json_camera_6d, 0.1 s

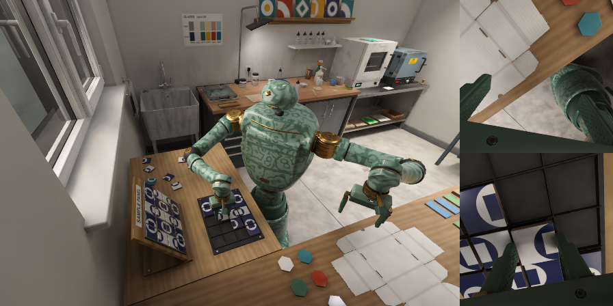R -35 294 979, -2 80 59, -94 19 -29, 49. L 469 230 748, -2 81 59, -86 -31 40, 110. Base. Camera 847, 2 -81 -59
{"right": {"position": [-0.035, 0.294, 0.979], "rotation": [0.344, 0.563, -0.752, -0.939, 0.190, -0.287], "gripper": 0.049}, "left": {"position": [0.469, 0.230, 0.748], "rotation": [-0.511, 0.502, -0.698, -0.859, -0.313, 0.405], "gripper": 0.110}, "base": [0.000, 0.000, 0.000]}

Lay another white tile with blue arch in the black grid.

{"right": {"position": [-0.035, 0.298, 0.981], "rotation": [0.340, 0.563, -0.753, -0.940, 0.189, -0.283], "gripper": 0.039}, "left": {"position": [0.469, 0.230, 0.748], "rotation": [-0.511, 0.502, -0.698, -0.859, -0.313, 0.405], "gripper": 0.110}, "base": [0.000, 0.000, 0.000]}
